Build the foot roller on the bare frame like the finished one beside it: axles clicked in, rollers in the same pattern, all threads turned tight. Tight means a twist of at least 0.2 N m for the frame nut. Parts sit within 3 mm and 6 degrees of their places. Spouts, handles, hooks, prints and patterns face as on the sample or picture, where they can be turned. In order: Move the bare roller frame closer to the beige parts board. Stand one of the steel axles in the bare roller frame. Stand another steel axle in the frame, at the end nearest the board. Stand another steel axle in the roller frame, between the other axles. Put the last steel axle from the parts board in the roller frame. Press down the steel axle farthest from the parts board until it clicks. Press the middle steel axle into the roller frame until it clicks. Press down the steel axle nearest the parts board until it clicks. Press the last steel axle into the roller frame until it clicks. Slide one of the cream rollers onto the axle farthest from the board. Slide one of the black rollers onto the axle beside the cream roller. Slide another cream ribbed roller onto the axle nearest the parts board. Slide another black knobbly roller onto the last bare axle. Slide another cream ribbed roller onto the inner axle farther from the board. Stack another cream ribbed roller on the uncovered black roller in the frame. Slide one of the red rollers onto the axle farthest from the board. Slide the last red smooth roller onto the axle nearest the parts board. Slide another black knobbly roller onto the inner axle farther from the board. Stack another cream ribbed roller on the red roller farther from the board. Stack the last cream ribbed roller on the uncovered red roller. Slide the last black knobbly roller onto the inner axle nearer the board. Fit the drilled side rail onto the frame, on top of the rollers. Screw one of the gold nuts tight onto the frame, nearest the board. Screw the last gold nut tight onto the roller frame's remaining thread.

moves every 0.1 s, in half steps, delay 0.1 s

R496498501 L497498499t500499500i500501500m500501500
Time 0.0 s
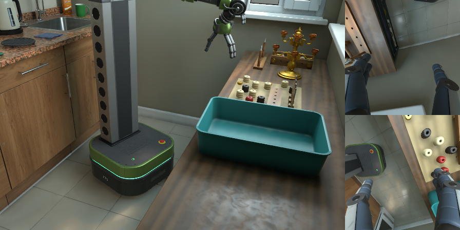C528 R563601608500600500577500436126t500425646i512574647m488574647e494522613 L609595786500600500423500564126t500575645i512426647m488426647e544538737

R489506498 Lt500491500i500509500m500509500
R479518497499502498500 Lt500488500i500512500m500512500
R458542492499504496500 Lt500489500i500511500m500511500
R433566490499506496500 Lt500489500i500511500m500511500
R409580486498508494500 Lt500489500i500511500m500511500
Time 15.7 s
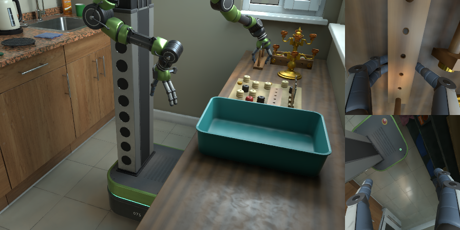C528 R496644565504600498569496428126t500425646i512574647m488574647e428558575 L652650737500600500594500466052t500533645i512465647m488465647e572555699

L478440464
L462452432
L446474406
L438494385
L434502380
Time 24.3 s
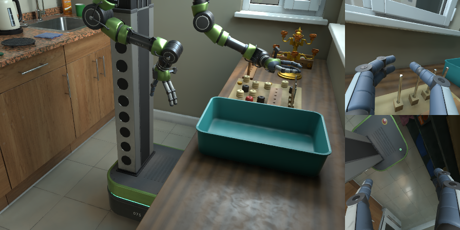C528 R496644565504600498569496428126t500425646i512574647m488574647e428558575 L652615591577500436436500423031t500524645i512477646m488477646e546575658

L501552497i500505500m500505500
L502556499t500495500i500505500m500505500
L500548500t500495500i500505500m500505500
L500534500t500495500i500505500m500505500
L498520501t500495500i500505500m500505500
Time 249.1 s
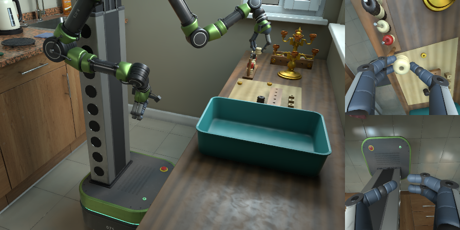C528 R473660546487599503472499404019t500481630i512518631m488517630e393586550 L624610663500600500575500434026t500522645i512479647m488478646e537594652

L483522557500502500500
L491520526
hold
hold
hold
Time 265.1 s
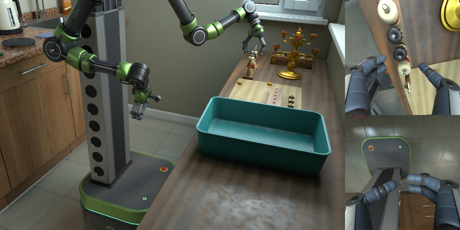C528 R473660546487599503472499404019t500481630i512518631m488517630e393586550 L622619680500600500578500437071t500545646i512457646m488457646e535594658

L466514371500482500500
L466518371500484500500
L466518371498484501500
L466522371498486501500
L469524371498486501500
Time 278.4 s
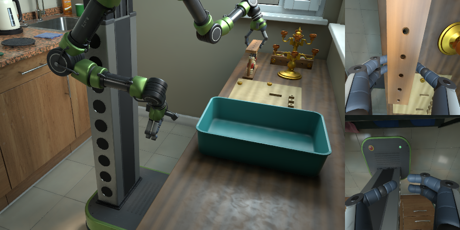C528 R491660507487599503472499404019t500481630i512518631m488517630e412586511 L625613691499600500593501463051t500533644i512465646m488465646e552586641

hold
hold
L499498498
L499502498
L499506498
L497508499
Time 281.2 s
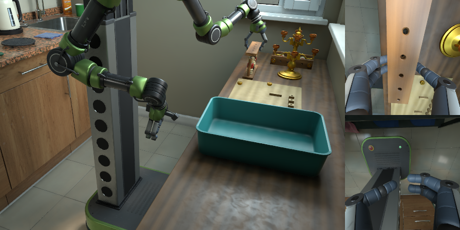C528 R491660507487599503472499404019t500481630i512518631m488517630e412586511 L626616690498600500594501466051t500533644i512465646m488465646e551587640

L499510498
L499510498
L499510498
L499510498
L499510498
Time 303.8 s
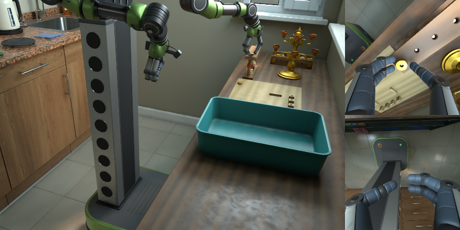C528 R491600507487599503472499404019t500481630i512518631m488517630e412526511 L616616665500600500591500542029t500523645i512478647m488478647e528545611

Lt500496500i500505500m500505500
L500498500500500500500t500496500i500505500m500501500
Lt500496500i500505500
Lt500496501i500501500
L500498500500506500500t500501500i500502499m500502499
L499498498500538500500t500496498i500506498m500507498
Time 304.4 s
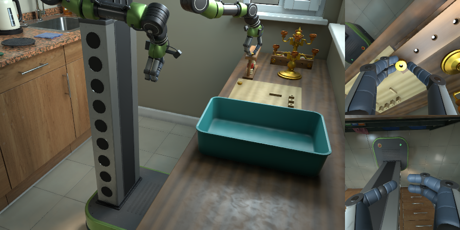C528 R491600507488599503472499404019t500481630i512518631m488517630e412526511 L617616665500600500591500542020t500517646i512482647m488480647e529545612

L499500498498574501500t500491495i500511496m500511496
L501498497500606500500t500489495m500510497
L501498497499624498500t500491497i500508497m500506498
L501498497499632498500t500491497m500507498
L501498497499636498500t500492497m500506498
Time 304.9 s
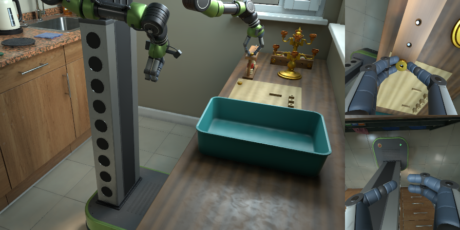C528 R491600507487599503472499404019t500481630i512518631m488517630e412526511 L616616665499600500598501482017t500517645i512484646m488483646e531544616

L501498497499638498500t500491497m500507498
L498496497499638498500t500489496i500508497m500508498
L498496497498638501500t500488496i500510497
L498498497498638501500t500487495m500510497
L497498499498638501500
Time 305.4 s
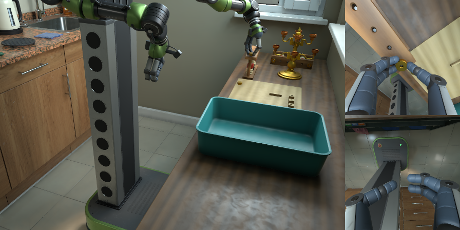C528 R491600507488599503472499404019t500481630i512518631m488517630e412526511 L617616664500600501537501407016t500517645i512485646m488483646e544536627

L496498498500638500500
L494496499500636500500
L496496501501636502500
L496496501501638502500
L497496502501638502500
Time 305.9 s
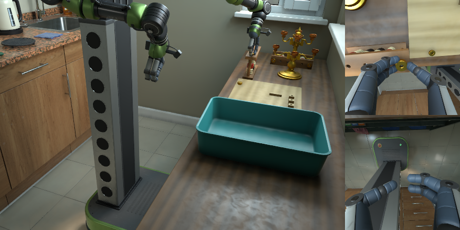C528 R491600507487599503472499404019t500481630i512518631m488517630e412526511 L616616664501600500441500419016t500517645i512485646m488483646e560524634

L495498503501638502500
L495496503503638501500
L496498505503638501500
L498496504503638501500
L498496504503638501500
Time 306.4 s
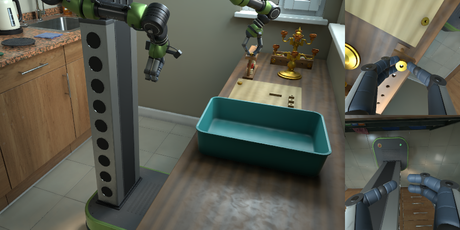C528 R491600507487599503472499404019t500481630i512518631m488517630e412526511 L616616664501600499400501507016t500517644i512485646m488483646e563524628

L498498501503638501500
L497498502503638501500
L498498501503638501500
L498498501500636500500
L500498500500636500500
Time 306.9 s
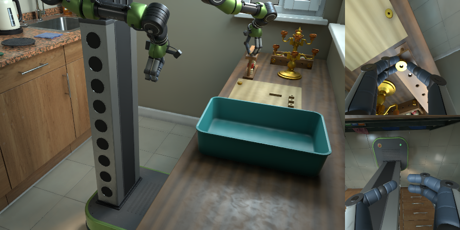C528 R491600507487599503472499404019t500481630i512518631m488517630e412526511 L616616665500600499453501588016t500517644i512485647m488483646e550536617

L500498500500636500500
L500498500502638499500
L499498498502632499500
L501498497501626497500
L501498497501606497500
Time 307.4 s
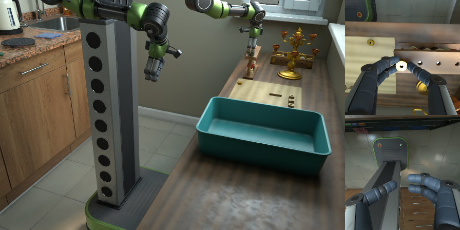C528 R491600507487599503472499404019t500481630i512518631m488517630e412526511 L616616666499600499549501587016t500517645i512485646m488483646e534544611

L502496499501570497500
hold
hold
hold
hold
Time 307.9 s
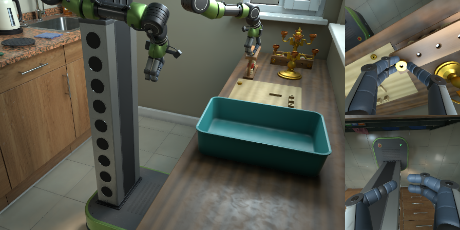C528 R491600507487599503472499404019t500481630i512518631m488517630e412526511 L617616665500600500579500562016t500517644i512485647m488483647e530545611

hold
hold
L498496497
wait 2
L498496497500496500500t500489496m500509497
L498496497500486500500t500495499i500504499m500504499
L496496498500454500500t500501500i500499500m500499500
L496494498500420500500t500501500i500498500m500498500
L496494498500390500500t500502500i500497500m500497500
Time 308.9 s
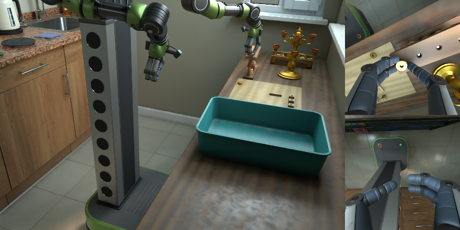C528 R491600507487599503472499404019t500481630i512518631m488517630e412526511 L616616665500600499573501568018t500518645i512485647m488482647e530545611

L496494498503374501500t500503500i500496500m500496500
L496496501503366501500t500505500i500493500m500495500
L497496499503364501500t500506500
L497496499502364499500t500503500
L499496498500364500500
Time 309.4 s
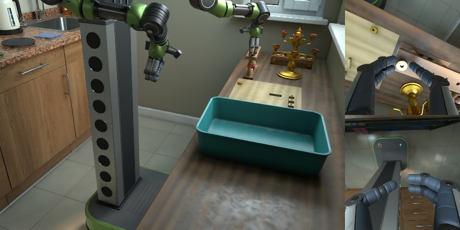C528 R491600507488599503472499404019t500481630i512518631m488517630e412526511 L616615665500600499493501600030t500524645i512478647m488477647e540541613

L499496498500364500500
L498498497500364500500
L496498498501364502500
L496498498499364503500
L498496497498364501500
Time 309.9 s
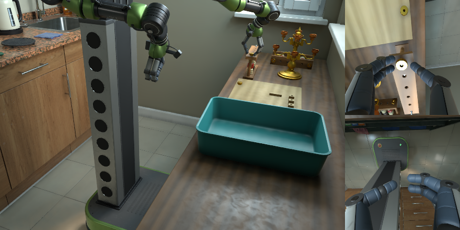C528 R491600507487599503472499404019t500481630i512518631m488517630e412526511 L616616665501600500412501548033t500526645i512476647m488476647e557531621

L498496497498364501500
L498496497500364500500
L499496498500364500500
L498496497500364500500
L499496498499364498500
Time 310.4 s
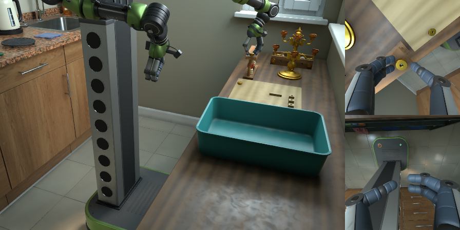C528 R491600507487599503472499404019t500481630i512518631m488517630e412526511 L616616664500600501412501452033t500526645i512476647m488476647e565521632

L499496498499364498500
L499498498499364498500
L500498500499364498500
L500498500499364498500
L499498498499364498500
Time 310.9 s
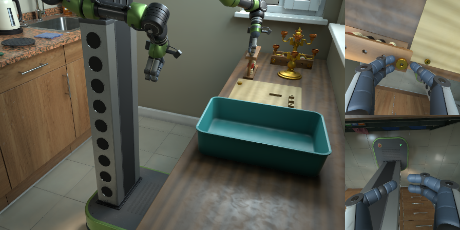C528 R491600507487599503472499404019t500481630i512518631m488517630e412526511 L617615664500600501494501400033t500526645i512476647m488476647e553529632

L499498498499364498500
L499498498500364500500
L498498501500364500500
L498500501502364499500
L497500499502364499500
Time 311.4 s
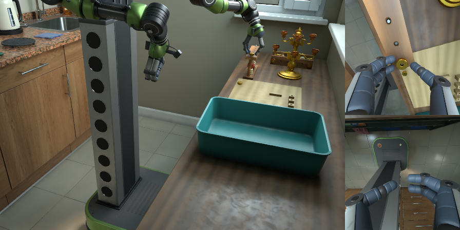C528 R491600507487599503472499404019t500481630i512518631m488517630e412526511 L617615665499600500581501441033t500526645i512476647m488476647e538540622

L497502499502370499500
L499500498502378499500
L500500500502398496500
L502498499502434496500
hold
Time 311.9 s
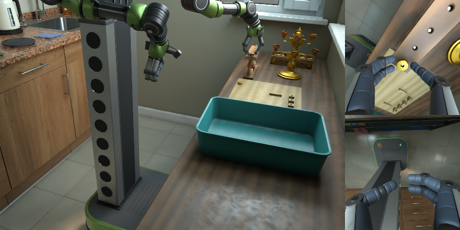C528 R491600507488599503472499404019t500481630i512518631m488517630e412526511 L616616665499600499596501529033t500526645i512476647m488476647e530545613

hold
hold
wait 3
L497500499
L497502499
hold
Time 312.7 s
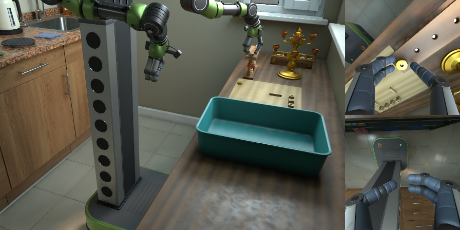C528 R491600507487599503472499404019t500481630i512518631m488517630e412526511 L617616665500600500591500542033t500526645i512476647m488476647e529545612

hold
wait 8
L502496499t500495500i500506500m500505500
hold
Lt500495500m500505500
L500498500t500495500i500506500m500506500
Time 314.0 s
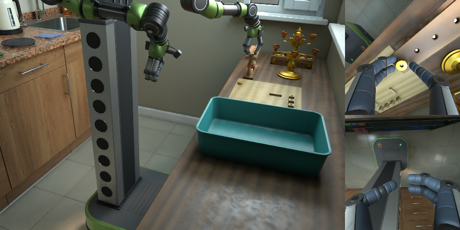C528 R491600507487599503472499404019t500481630i512518631m488517630e412526511 L617616665500600500591500542026t500522645i512480647m488479647e529545612

Lt500495500i500506500m500506500
L500498500t500495500i500501500m500501500
Lt500497499i500503499m500504499
L500498500500506500500t500492497i500507497m500508497
L499500498500538500500t500488494i500512495m500513495
L501498497500574500500t500487494i500512495
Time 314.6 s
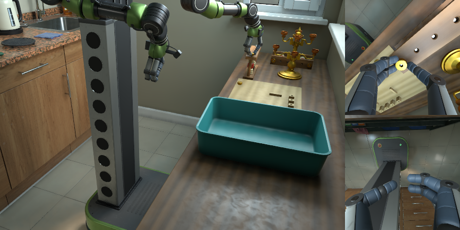C528 R491600507488599503472499404019t500481630i512518631m488517630e412526511 L617616665500600500592500540018t500517645i512483647m488482647e529545612

L501498497500606500500i500513496m500513496
L501498497500622500500i500512496m500512496
L501498497499632498500
L501498497499636498500t500487495
L501498497499638498500
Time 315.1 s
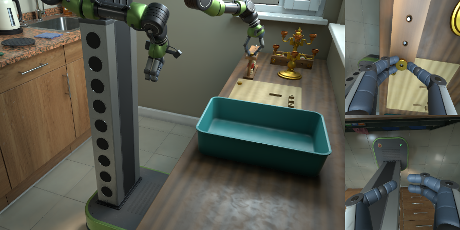C528 R491600507488599503472499404019t500481630i512518631m488517630e412526511 L617616665499600500593501463016t500517645i512484647m488483647e534542618

L499498496499638498500
L498498497497638499500
L498498497498638501500
L496498498498638501500
L496496498500638500500
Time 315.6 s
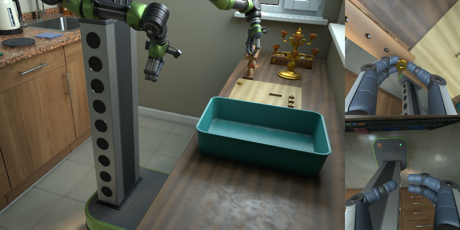C528 R491600507488599503472499404019t500481630i512518631m488517630e412526511 L617616664500600500518500402016t500517645i512484647m488483647e548533630

L496496498501638502500
L497496499501638502500
L497496499501638502500
L496498501501638502500
L494498502501638502500
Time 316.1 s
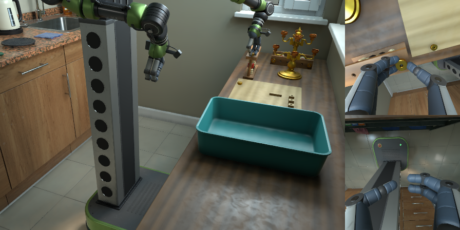C528 R491600507487599503472499404019t500481630i512518631m488517630e412526511 L617616664501600500426501433016t500517645i512485647m488483647e563521635

L494498502502638503500
L497498502504640502500
L497498502503640501500
L497498502503640501500
L497498502504638499500
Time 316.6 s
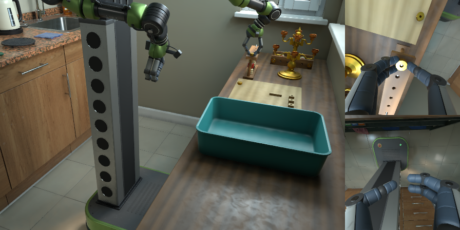C528 R491600507487599503472499404019t500481630i512518631m488517630e412526511 L616616665501600498404501527016t500517645i512485647m488483647e563525626

L498498504504638499500
L499498503504638499500
L499496503504640499500
L501496502503640498500
L501496502502638499500
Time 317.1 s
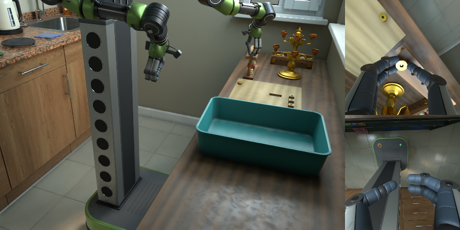C528 R491600507487599503472499404019t500481630i512518631m488517630e412526511 L616616665500600499472501596016t500517645i512485647m488483647e547538616

L500498500502638499500
L500498500502632499500
L500498500502626496500
L500496500502606496500
L501496502502570496500
